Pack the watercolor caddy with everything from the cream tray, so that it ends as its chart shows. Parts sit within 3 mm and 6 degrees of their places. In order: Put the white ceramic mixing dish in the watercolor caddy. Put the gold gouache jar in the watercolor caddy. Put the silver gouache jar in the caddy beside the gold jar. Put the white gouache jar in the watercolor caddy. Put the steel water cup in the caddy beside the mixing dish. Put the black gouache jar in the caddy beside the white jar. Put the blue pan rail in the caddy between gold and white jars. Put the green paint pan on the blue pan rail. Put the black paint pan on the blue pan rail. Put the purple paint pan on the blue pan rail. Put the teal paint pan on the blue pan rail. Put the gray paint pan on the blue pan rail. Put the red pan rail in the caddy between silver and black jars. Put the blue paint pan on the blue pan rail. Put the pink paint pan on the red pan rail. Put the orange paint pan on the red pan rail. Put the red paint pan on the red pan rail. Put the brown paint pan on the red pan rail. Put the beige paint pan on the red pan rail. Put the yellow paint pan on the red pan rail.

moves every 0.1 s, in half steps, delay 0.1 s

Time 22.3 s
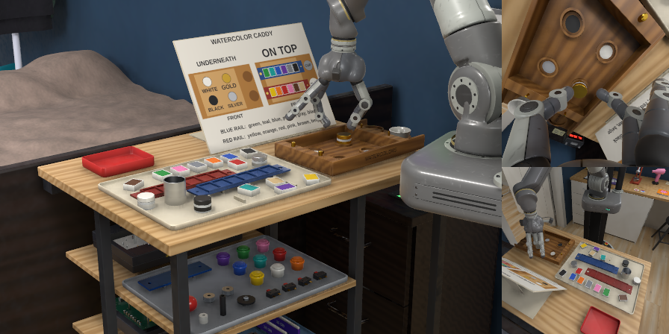C519 R551639747496600502405496530041t500467676i530619662m500531678r470619662e581513670

R410494436i500504497r500503497
R410494436
R412494437r500503498
R412494437
R412496437
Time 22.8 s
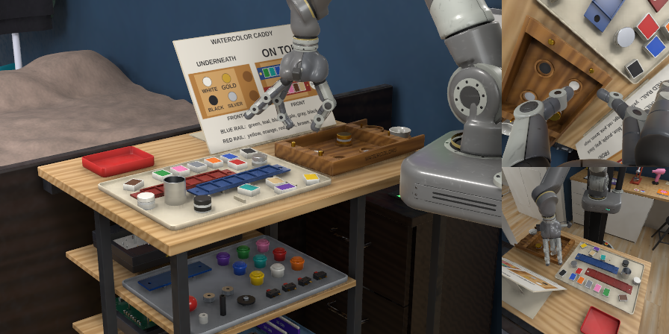C519 R524636728497600502405497530041t500467676i530625657m500531678r470622659e571511659

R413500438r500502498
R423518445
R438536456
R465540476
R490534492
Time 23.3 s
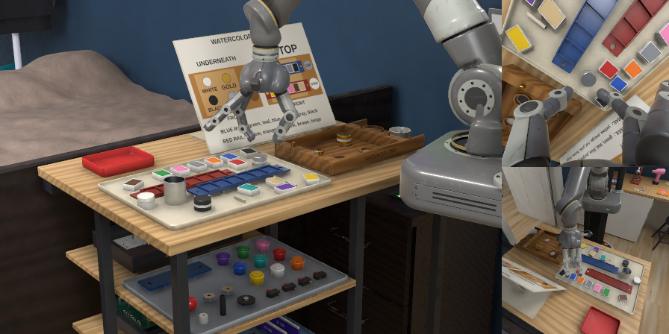C519 R505640714497600501405497530042t500467676i530625657m500531678r470625656e563513656

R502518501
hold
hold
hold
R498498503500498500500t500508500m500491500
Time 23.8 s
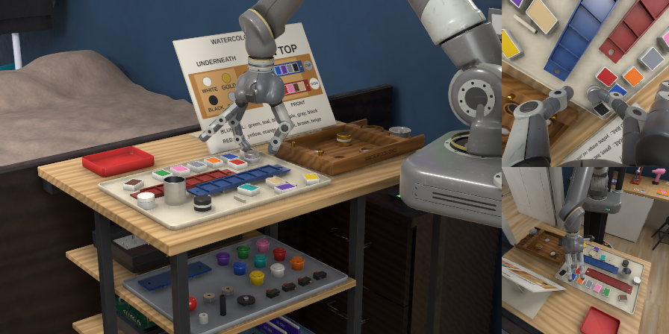C519 R503645714497600501405496530042t500467676i530625657m500532678r470625656e561515657

R494494506498496499500t500502500m500497499r500499501
R490488513498494499500t500503500i500497502m500496499r500495505
R486482517499492497500t500505500i500500499m500495500r500500501
R482478520499490497500t500505500i500501499m500496500
R482482520499490497500t500505500
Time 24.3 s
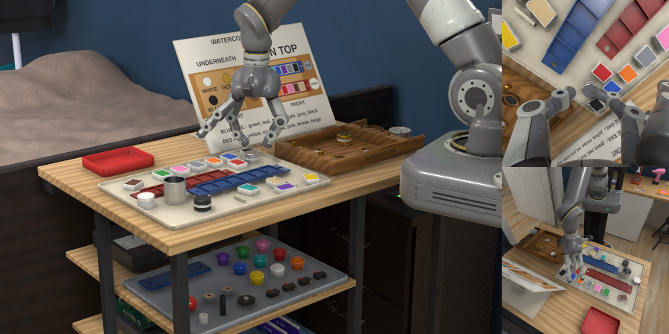C519 R500641717498600500403498523028t500473676i530623658m500524678r470624658e560517659

R489498516499492497500t500501500
R491516511t500502499i500496503m500496499r500499501
R495526504501498498500t500502500i500499500m500498500r500501499
R499530502i500498501m500497499r500499500
R500522500t500502500i500497503r500498502
